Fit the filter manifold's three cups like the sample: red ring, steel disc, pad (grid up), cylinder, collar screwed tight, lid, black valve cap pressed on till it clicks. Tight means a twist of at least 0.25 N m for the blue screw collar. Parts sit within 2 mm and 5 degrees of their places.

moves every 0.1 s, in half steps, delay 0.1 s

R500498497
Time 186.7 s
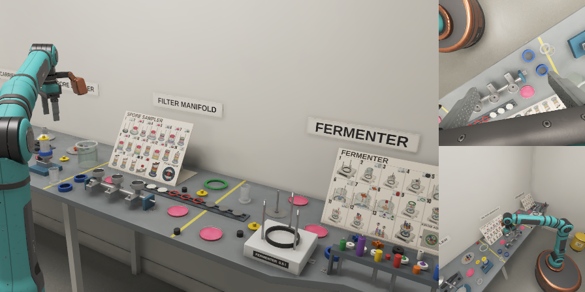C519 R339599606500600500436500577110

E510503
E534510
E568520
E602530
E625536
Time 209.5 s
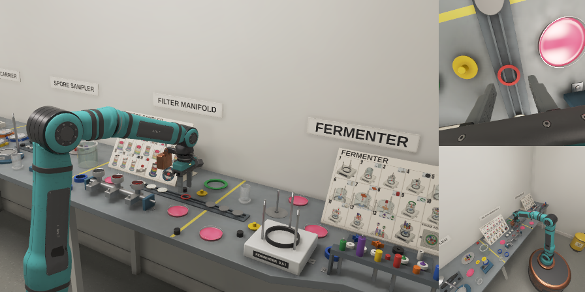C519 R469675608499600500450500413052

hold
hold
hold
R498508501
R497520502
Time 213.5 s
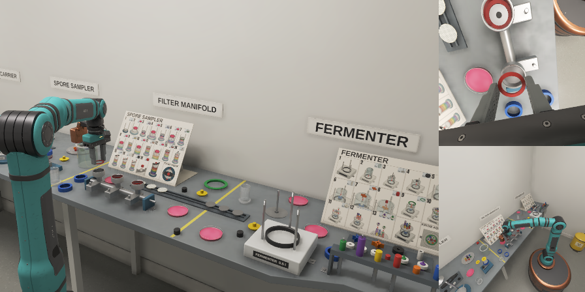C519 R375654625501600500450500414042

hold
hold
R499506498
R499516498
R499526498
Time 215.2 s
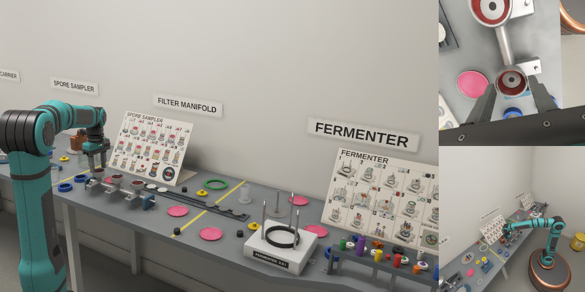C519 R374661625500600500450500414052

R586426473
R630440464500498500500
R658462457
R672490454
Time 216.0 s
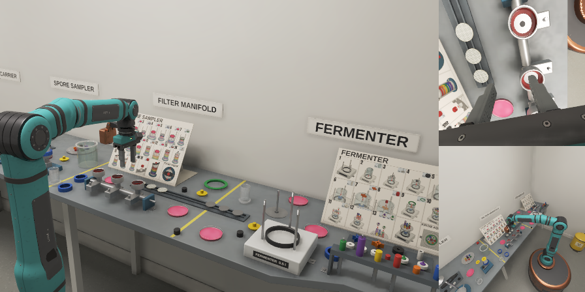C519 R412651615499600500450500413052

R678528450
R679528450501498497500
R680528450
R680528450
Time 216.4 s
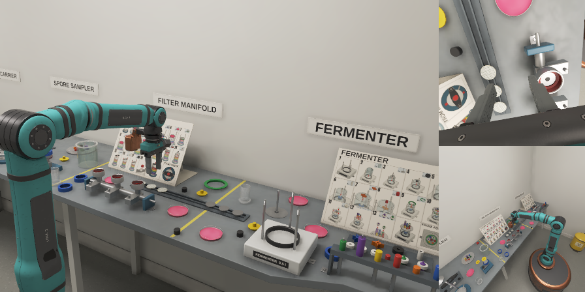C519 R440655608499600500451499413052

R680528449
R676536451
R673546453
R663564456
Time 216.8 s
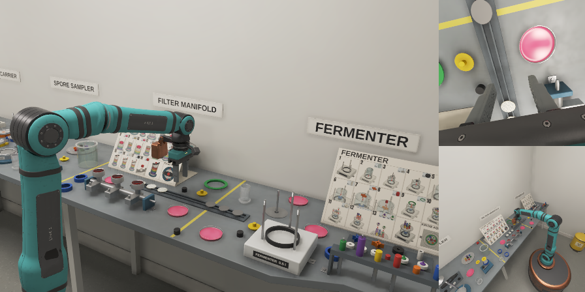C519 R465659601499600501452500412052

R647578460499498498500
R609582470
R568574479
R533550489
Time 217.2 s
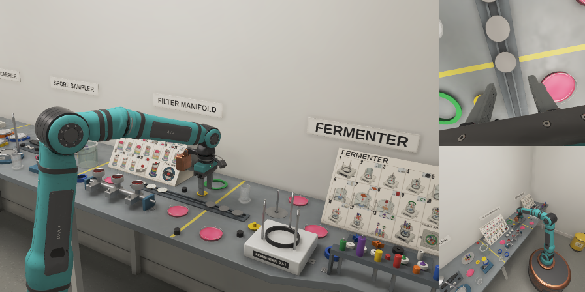C519 R492671594499600501452500412052

hold
R504508498499500498500
hold
hold
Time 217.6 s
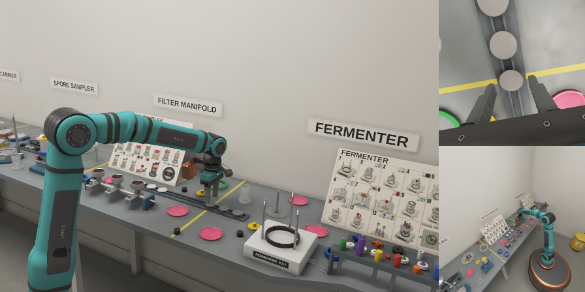C519 R497677593499600500452500412052

R496510502
R495520503
R493530504
R495532503
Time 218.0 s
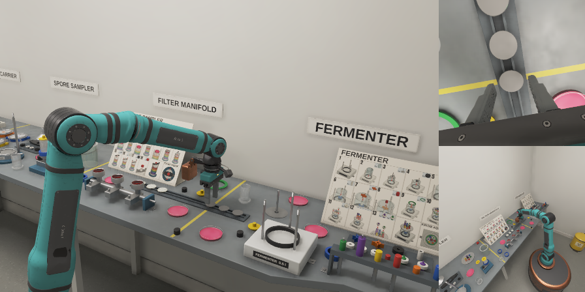C519 R496678593500600500452500412052

R496524502
R498512501500500500497
hold
hold
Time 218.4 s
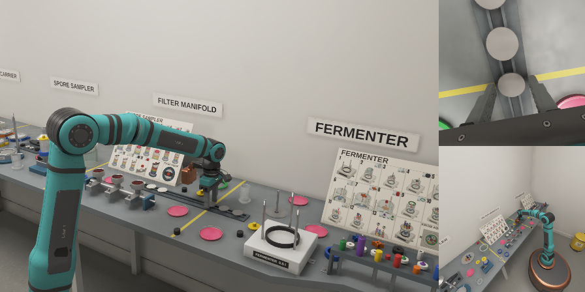C519 R496683594500600500452500412051

R499498498500500500497
hold
R499498498500500500497
hold
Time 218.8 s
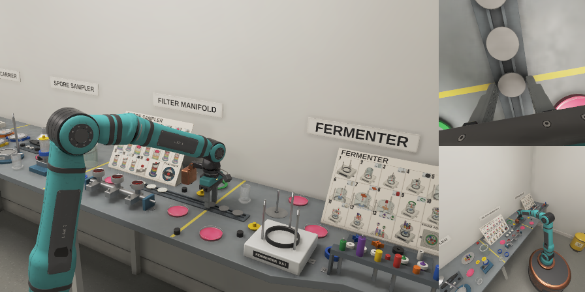C519 R496683594500600500452500412046

R499498498500500500497
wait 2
R497494499
R494474501
R483450502
R450420509
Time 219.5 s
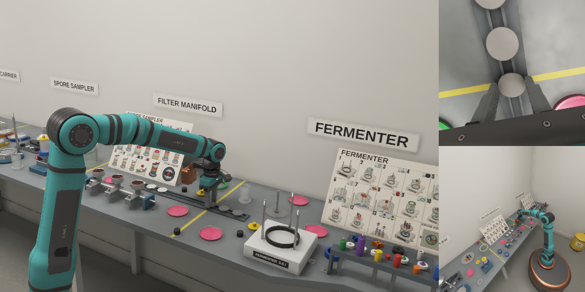C519 R496682594500600500452500412042

R412404513
R373400521
R348408525
R331424528
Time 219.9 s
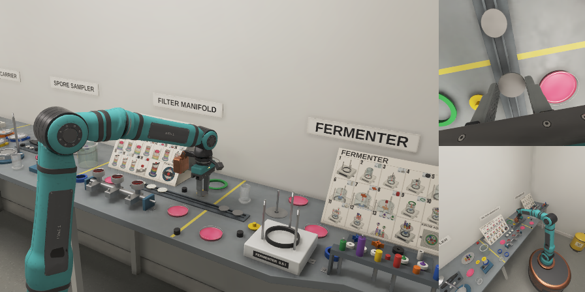C519 R485669596500600500452500412042

R323436529
R319444531
R318446530501502502500
R318448530
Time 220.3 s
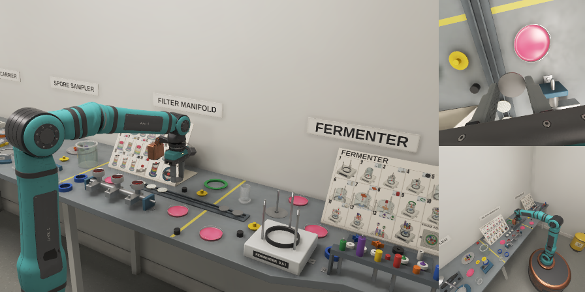C519 R458658600500600499452500412042

R318450530
R317456532
R315468533
R320496530
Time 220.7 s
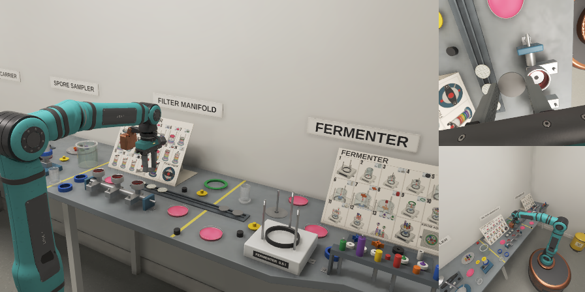C519 R430650605501600500452500412042

R335524527
R374548519
R416556514
R457544505
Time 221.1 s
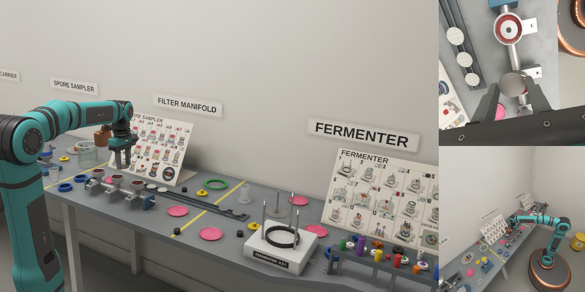C519 R403652610501600500452500413042

hold
R495508498
hold
hold
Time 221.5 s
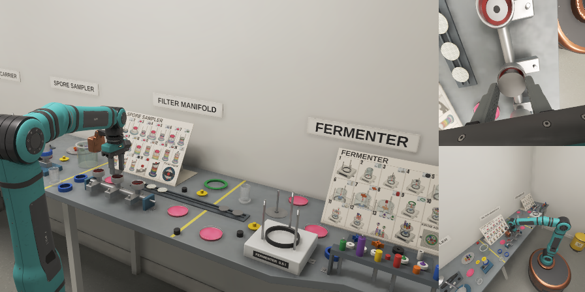C519 R398658611500600500452500412042

R499506498
R499514498
R499522498
R499522498
R499514498
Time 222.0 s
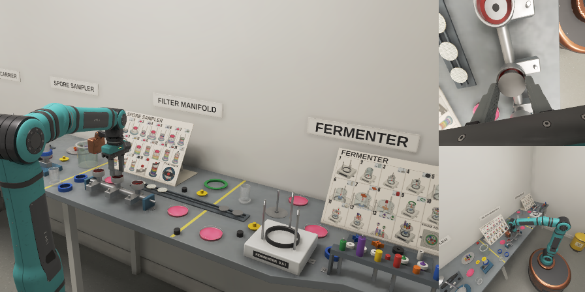C519 R398660611500600500452500412042

R499506498500500500510
hold
hold
hold
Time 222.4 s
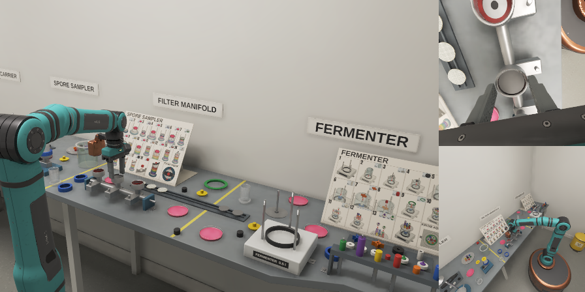C519 R398662611500600500452500412052

R501494497
R505476497
R515454494
R550432484
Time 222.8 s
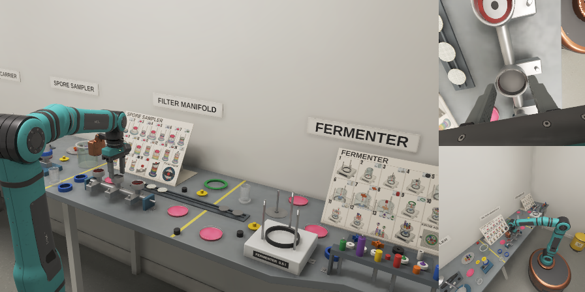C519 R398661611500600500452499412052

R590426473
R634440461
R659464454
R675490449
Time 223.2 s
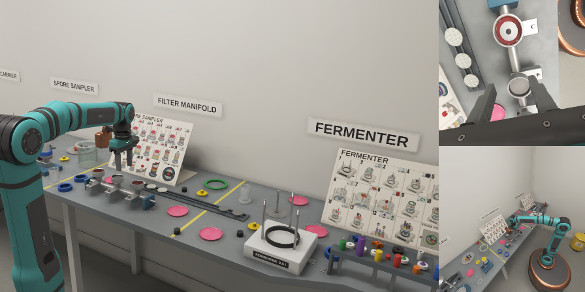C519 R409651608499600500452500412052

R681510447
R683522447
R682526448
R682528448
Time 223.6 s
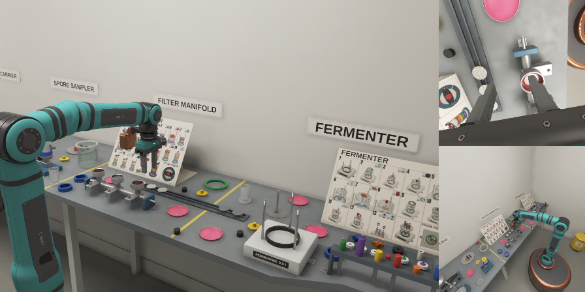C519 R437651601498600500452499412052

R681528448
R683528447
R683526447
R683526447
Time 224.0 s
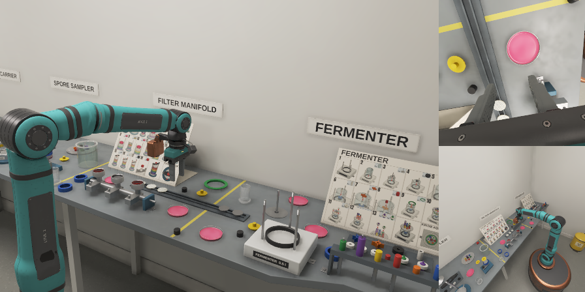C519 R465655593498600500452499412052

R682528448
R682534448
R678544450
R667562452
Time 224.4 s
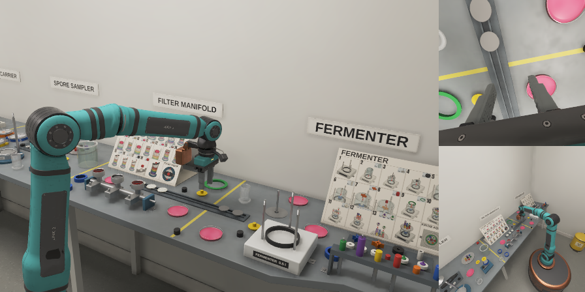C519 R491659586499600500452500412052

R650578457
R611582469
R571576479
R534550491
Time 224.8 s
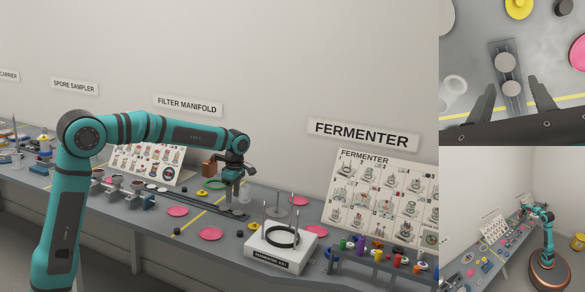C519 R519671578499600500452499412052

R511526496
hold
hold
hold
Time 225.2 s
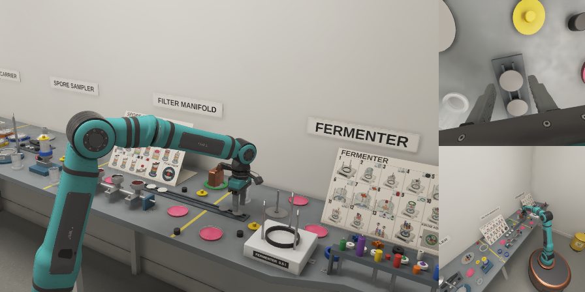C519 R523677577499600500452500413052

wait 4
R496498502
hold
hold
hold
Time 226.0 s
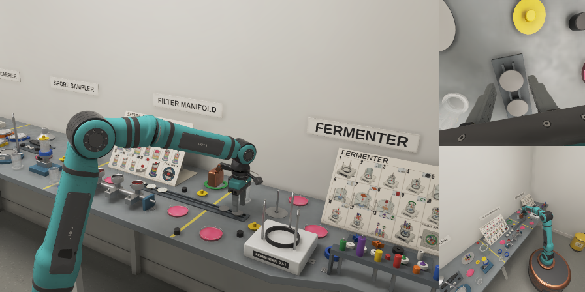C519 R523677577499600500452500412052

hold
R496508500
R495520503
R495530503
R495532503
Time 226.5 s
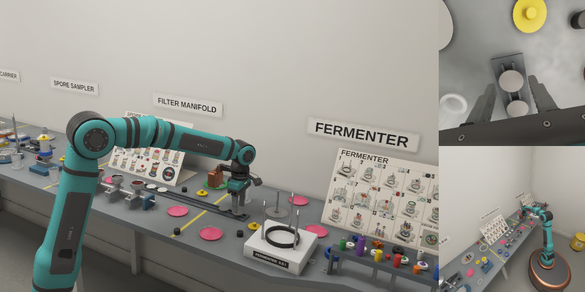C519 R523679578499600500452500412052

R496522502
R496510500500502500497
R497502499
hold
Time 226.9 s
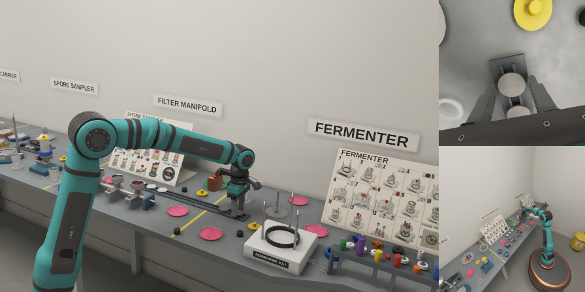C519 R523683578499600500451500413049

R499498498500500500497
hold
R498498501502500499497
hold
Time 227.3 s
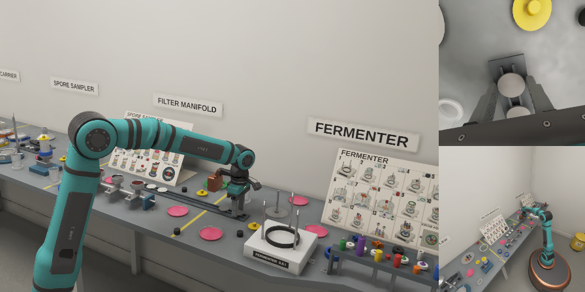C519 R523683578499600500451499413043

R497496499500500500497
hold
hold
R498494501
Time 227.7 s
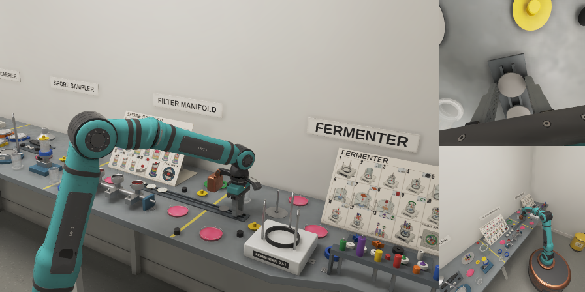C519 R522683578499600500451500413042

R494474501
R483448503
R448418509
R409398517
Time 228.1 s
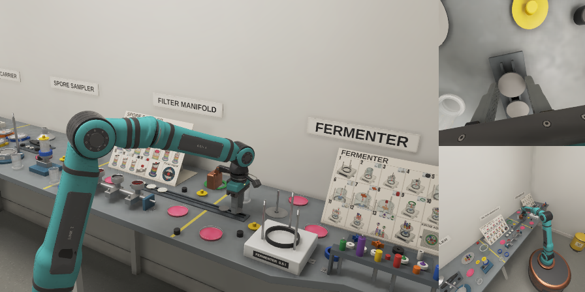C519 R521679578499600500451499413042

R368396526
R342406529
R328424532
R319436532500500500500
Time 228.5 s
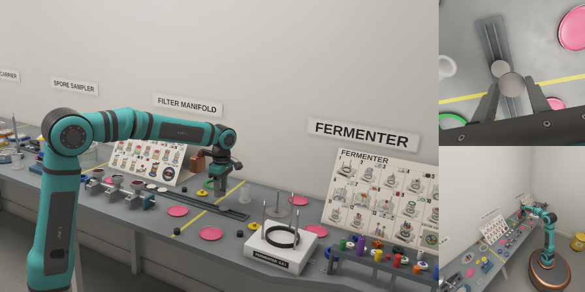C519 R502664582500600500451500413042

R315444534
R313446534
R313450534
R313452534
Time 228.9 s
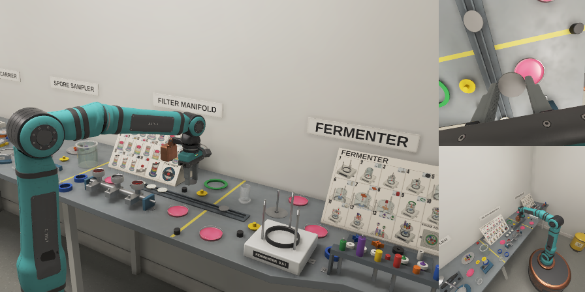C519 R473655588500600499451500413042

R311460535
R311470535
R315498534
R329524531
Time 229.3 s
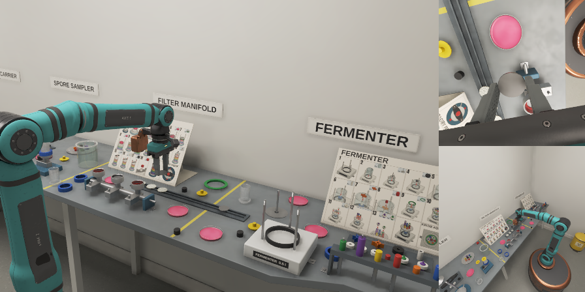C519 R443649593501600499451500413042

R369550523
R412558515
R454544507
R480526502
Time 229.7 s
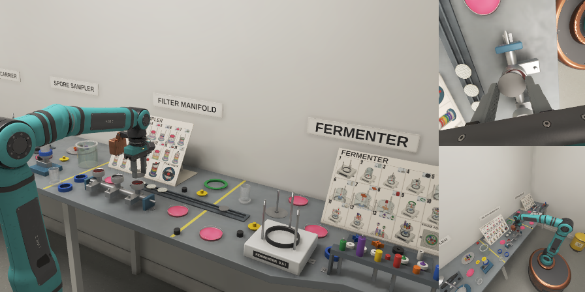C519 R423656597500600499451499413042

hold
hold
hold
hold
hold
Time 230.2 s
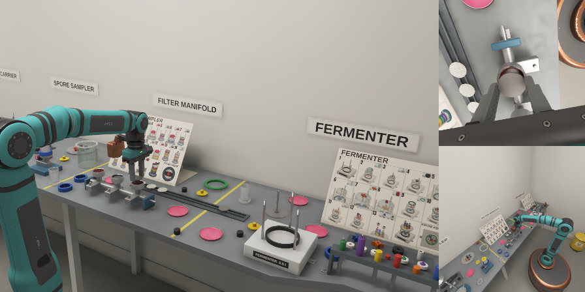C519 R422658597500600500451499413042

hold
hold
R500498496
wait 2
R499506498
R499514498
R499520498
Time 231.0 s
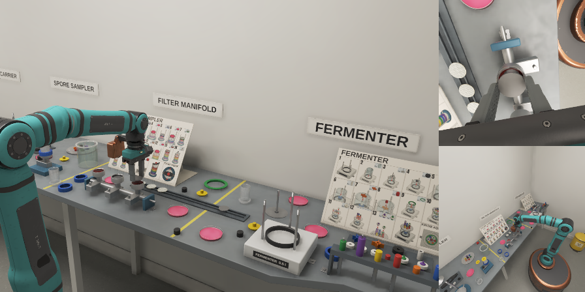C519 R422658597500600500451499413042

R499520498
hold
R500506500502502499510
hold
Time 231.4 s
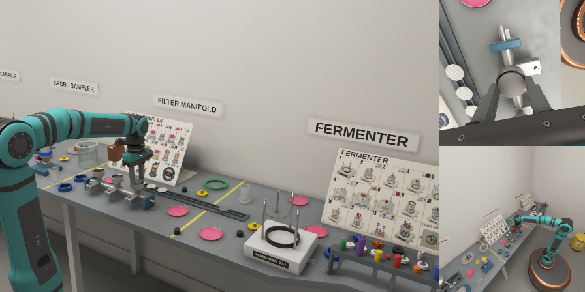C519 R422661597500600500451499413042

hold
R499498498500500500500
R499496498
R502480496
R511460496
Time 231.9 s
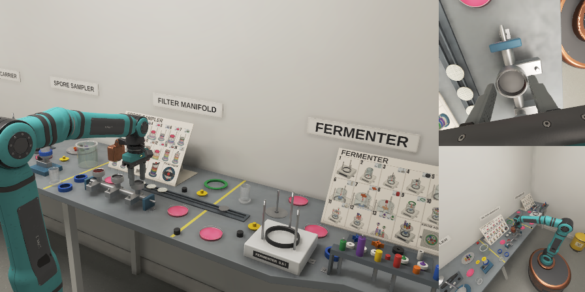C519 R422662597500600500450500413052

R542438492
R578430488
R620446481
R648468478
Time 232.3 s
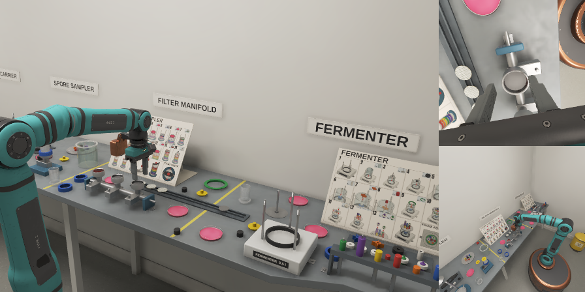C519 R427654596500600500451500413052

R663498475
R670518475
R669532473499502498500
R669536473
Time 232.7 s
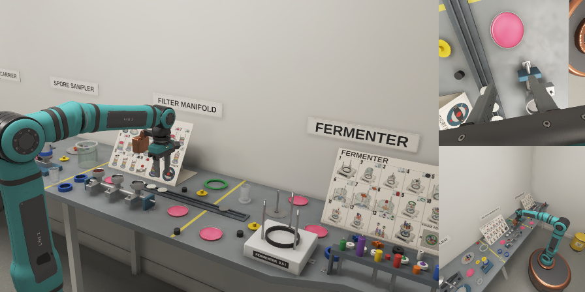C519 R451651593499600500451500413052

R669540473
R670540474
R668546475
R663554475
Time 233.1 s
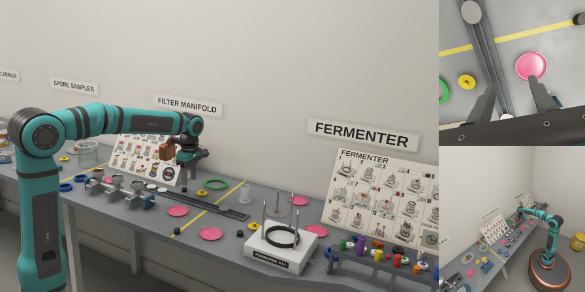C519 R477657589499600500450500414052

R651570478
R631582480
R595582484499502498500
R561572490
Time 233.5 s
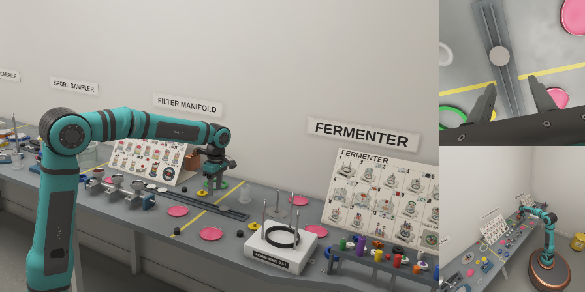C519 R502667586499600500450500414052

R529546495
hold
R502506499
hold
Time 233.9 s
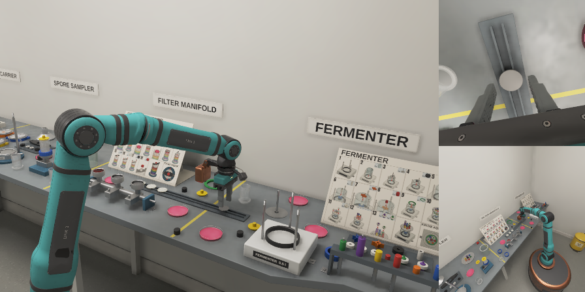C519 R510677585499600500449499414052

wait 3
R498498501
hold
hold
R495508503
R493520504
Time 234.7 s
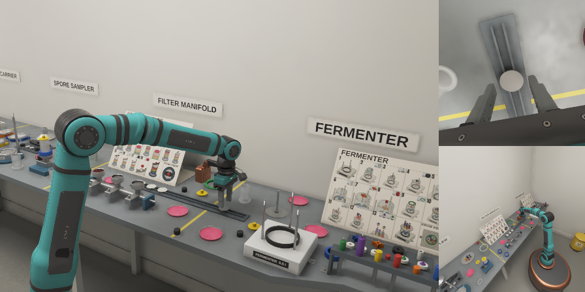C519 R510677585500600500449500414052

R493530504
R495532503
R497524502
R498512501500500500497
